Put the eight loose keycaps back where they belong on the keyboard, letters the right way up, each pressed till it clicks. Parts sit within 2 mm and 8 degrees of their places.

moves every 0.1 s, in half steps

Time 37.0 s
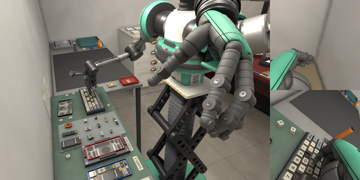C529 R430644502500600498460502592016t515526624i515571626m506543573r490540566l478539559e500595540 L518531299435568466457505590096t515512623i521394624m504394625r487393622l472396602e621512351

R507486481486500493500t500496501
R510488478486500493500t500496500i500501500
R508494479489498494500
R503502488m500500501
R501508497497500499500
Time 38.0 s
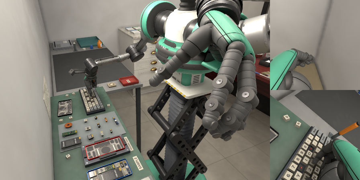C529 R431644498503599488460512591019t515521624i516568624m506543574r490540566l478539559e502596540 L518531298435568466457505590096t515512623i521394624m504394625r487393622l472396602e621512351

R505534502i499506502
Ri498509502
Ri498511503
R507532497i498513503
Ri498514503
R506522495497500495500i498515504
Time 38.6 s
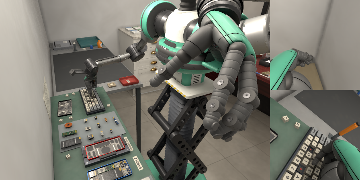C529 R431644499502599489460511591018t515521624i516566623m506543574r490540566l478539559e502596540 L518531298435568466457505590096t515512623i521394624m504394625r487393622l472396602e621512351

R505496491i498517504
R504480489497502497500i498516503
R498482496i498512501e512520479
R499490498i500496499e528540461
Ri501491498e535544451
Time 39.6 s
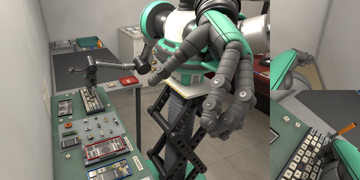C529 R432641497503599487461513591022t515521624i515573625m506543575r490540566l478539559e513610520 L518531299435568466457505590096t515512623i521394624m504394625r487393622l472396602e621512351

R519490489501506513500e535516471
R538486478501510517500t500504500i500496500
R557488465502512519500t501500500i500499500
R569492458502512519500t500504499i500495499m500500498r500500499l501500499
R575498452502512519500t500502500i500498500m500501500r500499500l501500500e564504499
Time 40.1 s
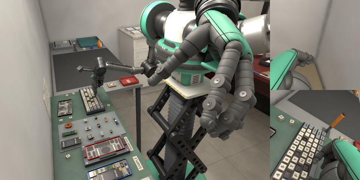C529 R443638490488599489468506594016t515525624i515568625m506543574r490540566l479539559e526614515 L518531299435568466457505590096t515512623i521394624m504394625r487393622l472396602e621512351

R577506452502512519500t500503500i500497500m500500499r500500499e557498509
R577514452500512520500t500499501i500501501m500500501r500500501l500500501e557496509
R570522457499510518500t500501500i500498500
R557528465499510518500t500499500i500501500
R540526477499510516500
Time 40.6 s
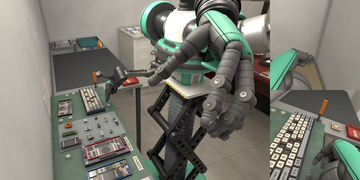C529 R461642478468595492477501597013t515527624i516566625m506543574r490540566l479539560e542613516 L518531299435568466457505590096t515512623i521394624m504394625r487393622l472396602e621512351

R521520488498506510500
R506512495500502504500
hold
hold
R500500500
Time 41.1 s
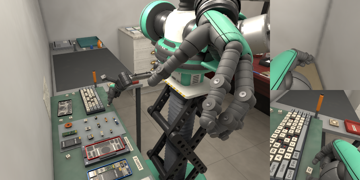C529 R464645476463593493480500598015t515526624i516568625m506543574r490540566l479539560e545612515 L518531299435568466457505590096t515512623i521394624m504394625r487393622l472396602e621512351

hold
R498506501
R492518502498502501500
R490524502t500501500i500499500
R494524507t500506499i500495499m500500498r500500498l500500498
R498520510t500500501i499500500m500501500r500500499l500500499
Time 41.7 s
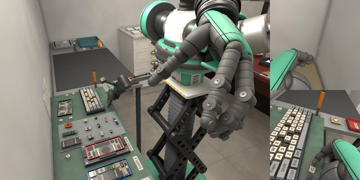C529 R462650477463593492481501598012t515527624i516566625m506543574r490540566l479539560e545612515 L518531299435568466457505590096t515512623i521394624m504394625r487393622l472396602e621512351

R500516509t500503499i500497499m500500499
R500510504t500499501i500500501m500500501r500500501l500500501
R501504502t500503500i500497500
Rt500506499i500495499m500500497r500500498l501500498
Rt500502500i500498500m500500501r500500501l501500500
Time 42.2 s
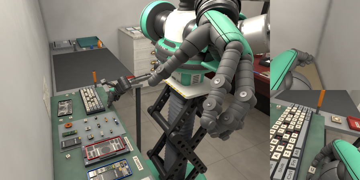C529 R462652478463593492481501598007t515531624i515563625m506543573r490540566l478539559e546612516 L518531299435568466457505590096t515512623i521394624m504394625r487393622l472396602e621512351

Rt500504500i500497500r500500501
R500500500i500498501
Rt500504500i500496500
Rt500501500i500499500
R500502500t500504498i501495498m500500498r500500498l500500499
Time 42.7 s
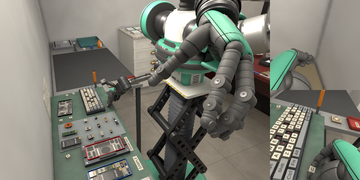C529 R462652478463593492481500598004t515533625i515561626m507543575r490540566l479539559e545612516 L518531299435568466457505590096t515512623i521394624m504394625r487393622l472396602e621512351

Rt500505498i501494498m500500497r500500497l500500497
Rt500507498i501494498m500500497
Rm500500497r500500497l501500497
Rm500500497r500500497
Rt500507498i501494498m500500497r500500497l500501498
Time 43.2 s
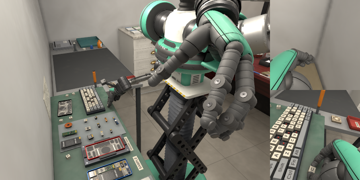C529 R462652478463593492481501598003t515534624i516559625m507544570r490540562l479539555e546612516 L518531299435568466457505590096t515512623i521394624m504394625r487393622l472396602e621512351

R500498500m500500497r500500497l500501498
R501482502500496500500m500500497l500501498e493500510
R499464503500490500500t501506499i501495499m500500497r500501498l500501498e492498517
R494452505500480500500t500504499i500497499l500501499e493494528
R488448508500472500500t501504499m499500500r500502500l500500501e491488542
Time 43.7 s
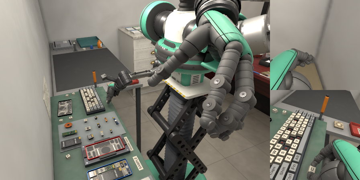C529 R461644478464593488470501596003t515534624i516560625m507544566r490541558l479541553e545612520 L518531299435568466457505590096t515512623i521394624m504394625r487393622l472396602e621512351

R483458510500466500500i500496499m500500501
R475470513500462500500m500500502r500500501
R472482515500462500500
R468490517498464501500
R468498517498464501500
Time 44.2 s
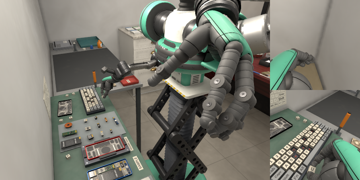C529 R454638482470593477440501580003t515534624i516560625m507544568r490541560l478541554e542606534 L518531299435568466457505590096t515512623i521394624m504394625r487393622l472396602e621512351

R470498516498462501500e483464563
R470498516500462500500
R470500516500462500500
R470500516498464501500
R470500516498464501500
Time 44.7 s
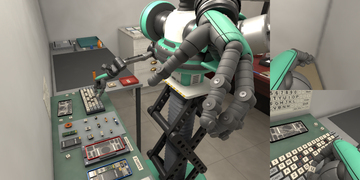C529 R447638486480592467416501554003t516534624i516560625m507544568r490541560l478541554e537596549 L518531299435568466457505590096t515512623i521394624m504394625r487393622l472396602e621512351

R470500516500462500500e471450551
R468500517501462502500e465446549
R467500515500464500500i501494498e465446543
R467500515500464500500t500505499e462444537
R470500516498464501500t500506499i501493498m500500499r499501500e459440534
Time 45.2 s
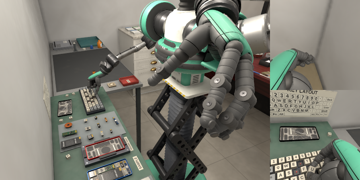C529 R438638490493593463402501521003t515534624i516560625m507544568r490541560l478541554e527582561 L518531299435568466457505590096t515512623i521394624m504394625r487393622l472396602e621512351

R470500516498462501500t500507498m500501498r499501499l500500499
R469500514500462500500i501495499
R468500512500464500500i501494498
R469504514499464498500i501493498m500500499r500500499
R471508513499464498500t501505499i501493498e407392499
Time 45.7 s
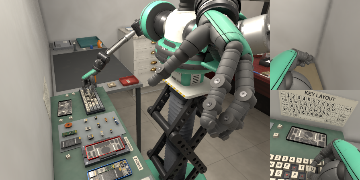C529 R431639494506593463401501486003t515534624i516560625m507545565r490542558l478541553e511562568 L518531299435568466457505590096t515512623i521394624m504394625r487393622l472396602e621512351

R475510512498466501500
R480512509498470501500t501507498i501493498
R485510507500476500500r500501499l501501499
R491504500500484500500m500500499
R497500497500492500500t501506498i501495498
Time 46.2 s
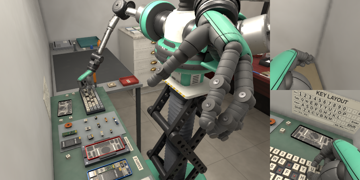C529 R427642495514592465407500464003t515534624i516560625m507545565r490543558l479541552e484533556 L517531298435568466457505590096t515512623i521394624m504394625r487393622l472396602e621512351

R502500499500496500500t500504499i500496499m500500501r500500501l500499501
Rm500499502r500499502
Rm500499503l500499502
Rt501504499
R499502498
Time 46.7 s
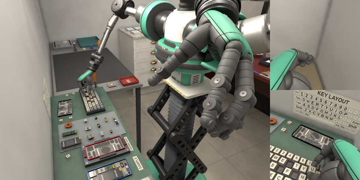C529 R427642495515592465407500463003t515534624i516560625m507544567r490542560l478540554e483532554 L518531299435568466457505590096t515512623i521394624m504394625r487393622l472396602e621512351

R499508498499502503500
R500510500
R501508502
R501506502
R498504501
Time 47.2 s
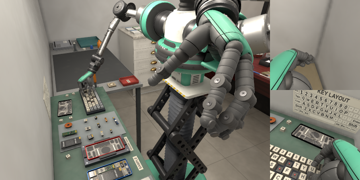C529 R427644495513592464407499464003t516534624i516560625m507544567r490542560l478540554e485536556 L518531299435568466457505590096t515512623i521394624m504394625r487393622l472396602e621512351

Rt500502499i500498499
Rt499500500i500501500
Rt500499500
Rt500498500i500502500
Rt500497500i500502500
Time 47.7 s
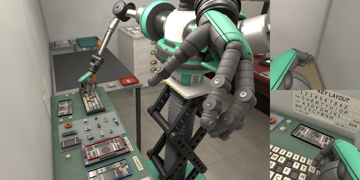C529 R427644495513592464407499464005t516532624i516562625m507544568r490542560l478540554e484536556 L518531299435568466457505590096t515512623i521394624m504394625r487393622l472396602e621512351

Rt500497500i499503500
Rt499493500i499507500m500500502r500500502l500500502
Rt499493500i499507500m500499503r500500503l500499504
Rt499493500i499506500m500500505r500500503
Ri500504500m500499503l501499503
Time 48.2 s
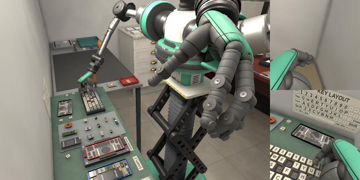C529 R427644495513592464407499464016t515525624i515569625m507543572r490542563l478539558e484536556 L518531299435568466457505590096t515512623i521394624m504394625r487393622l472396602e621512351

Rm499500502r500500502
Rt500503500i500498500m499501502r500499503
Rt500506500i500495500m500501499r500499500l500501499
Rm500500497r500500498l500501498
Rr500500497l501500497
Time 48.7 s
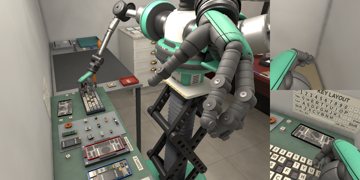C529 R427644495513592464407499464011t515529624i515566625m506543571r490541563l478540557e484536556 L518531299435568466457505590096t515512623i521394624m504394625r487393622l472396602e621512351

R505498497501500497500t500501500l501500499
R513492500505500491500t500497500i500502500m500500501r500500501l500500501
R519488509507500486500t500493500i500506500m500500502r500500502l500500502
R521488512506500484500t500492500i500507500m500500502
R518496510506500489500m500500502r500500502l500500502
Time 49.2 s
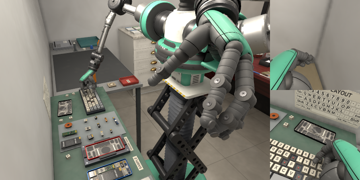C529 R432642497522592468407510464020t515523624i515571625m506543572r490541564l479539558e479526549 L518531299435568466457505590096t515512623i521394624m504394625r487393622l472396602e621512351

R509504505m500500502
R503510501499500498500
R498514501r500499501
R498518501
R503524501i499502501
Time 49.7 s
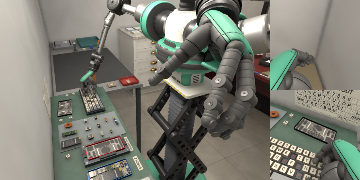C529 R431644497522592467407510464020t515521624i516568624m506543574r490540566l478539560e477526547 L518531299435568466457505590096t515512623i521394624m504394625r487393622l472396602e621512351

R505528502
R506532504i498506502
R509536505i498509502
R512534508504500494500i498512503
Ri498515504
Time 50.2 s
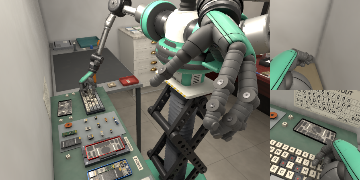C529 R430645496520592467407508464017t515521624i517563622m506543574r490540566l478539560e478529549 L518531298435568466457505590096t515512623i521394624m504394625r487393622l472396602e621512351

Ri497518504
Ri497520504
R516516506i496521504
R516490506506504493500i496523504
R511480504i497521503
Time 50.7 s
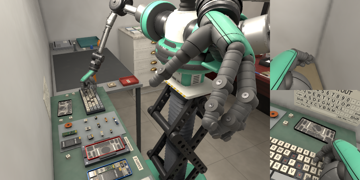C529 R432642497521592468406510466026t515521624i514581627m506543574r490540566l478539560e480528551 L518531299435568466457505590096t515512623i521394624m504394625r487393622l472396602e621512351

R503484501
Ri501492499e490478483
R502498495502504499500t500505500i502504498
R503496488503510501500t500504501i502500499
R505490478503510501500i501497499e587602590
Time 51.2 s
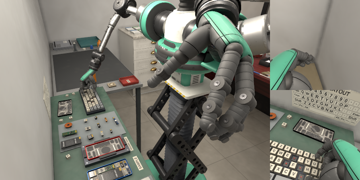C529 R432641495521593469405511471025t515524624i515586626m506543574r490540566l478539560e486531557 L517531298435568466457505590096t515512623i521394624m504394625r487393622l472396602e621512351

R504486476501512502500t500502500i500489500e581606562
R501488478502514504500i500488500e583624541
R499492465503512503500i500488500e570632518
R502496453503510501500t500504499i500498499e540606495
R502496453503510501500t500498500i500500499
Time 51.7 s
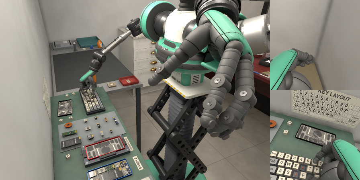C529 R433638486515594469402510482015t515528624i515572625m506543574r490540566l478539560e504562565 L518531299435568466457505590096t515512623i521394624m504394625r487393622l472396602e621512351

R501496455502512504500t500498500i500499500
R504498437502518504500t500502500i501493500m500500499r500501499l501500499
R506500412503524503500t500506499i501491499m500500497r500500497l501500497
R505498396504528505500m500500497r500500497
R505498392503528505500t500498501i499503501m500501502r500500501l500500501
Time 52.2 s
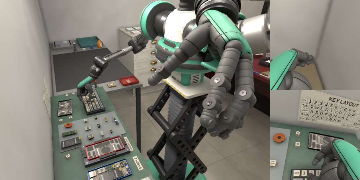C529 R433638465506595469400507502008t515531623i516564624m506543571r490540563l479540557e505587552 L518531299435568466457505590096t515512623i521394624m504394625r487393622l472396602e621512351

R505500392503528505500t500501500i499500500m500501502r500500502l500500502
R504500395503528505500t500496501i499502501m500500502
R505498396501528506500m500500501r500500501
R505500396499528507500
R507500396498528505500
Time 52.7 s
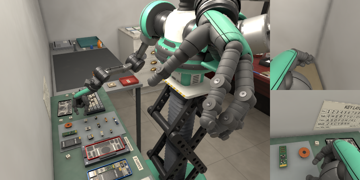C529 R434638436493595469404502529014t515527625i515567625m507543574r490540566l479540559e502606521 L518531299435568466457505590096t515512623i521394624m504394625r487393622l472396602e621512351

R507500396498528505500e489520384
R504500395498528505500e485508386
R504500395498526505500e484496388
R507500396496526506500e490486388
R505502396495528504500e498476384
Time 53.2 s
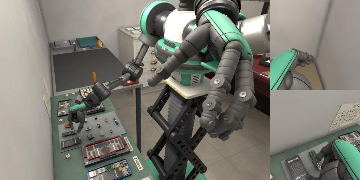C529 R435638407481593470415499552014t515527625i515567625m507543574r490540566l479540559e499607490 L518531299435568466457505590096t515512623i521394624m504394625r487393622l472396602e621512351

R507512396495528504500e489462389
R506520398494526505500e477446396
R504526417494526505500e480442408
R503528439494526505500e492444420
R502524466495518503500e500462447
